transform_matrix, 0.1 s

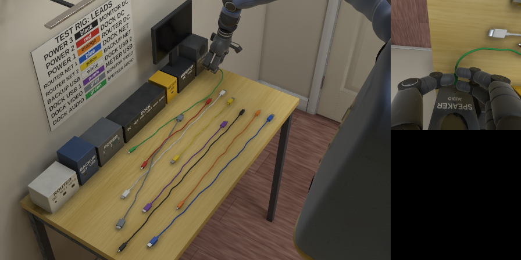R 874 -706 46, 22 2 -98, -2 100 2, 1, tips 0 -14 158, 15 8 160, -15 11 161. Base. Camera -13 810 1370, 39 -61 -69, -84 -55 0
matrix: -0.976 -0.025 0.215 0.874 -0.021 1.000 0.021 -0.706 -0.216 0.016 -0.976 0.046; gripper: 0.001; thumb: 0.000 -0.014 0.158; index: 0.015 0.008 0.160; middle: -0.015 0.011 0.161
base: 0.000 0.000 0.000

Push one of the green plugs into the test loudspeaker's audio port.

matrix: -0.975 -0.033 0.218 0.877 -0.028 0.999 0.025 -0.706 -0.219 0.019 -0.976 0.046; gripper: 0.000; thumb: 0.000 -0.007 0.155; index: 0.015 0.004 0.157; middle: -0.015 0.004 0.157
